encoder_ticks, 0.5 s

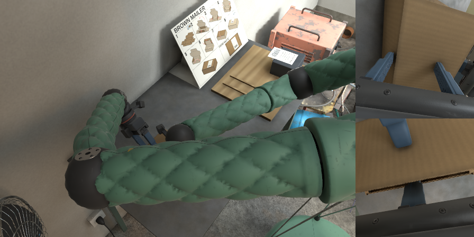R joints 41 -7 -77 85 24 -94 70, 588 366 83, 27 4 -96, 17 -99 0, 0. L joints 75 48 -108 81 110 -89 -51, 690 381 94, -63 -10 -77, -76 -13 64, 80. Torso joints 900. Camera 125 672 1041, 49 -38 -79, -67 -74 -6
2518,1965,1167,3011,2318,977,2847,0,2904,2595,817,2969,3305,1030,1462,80,900

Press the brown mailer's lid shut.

2521,1974,1142,3031,2280,991,2872,0,2901,2605,816,2991,3273,1070,1473,80,900
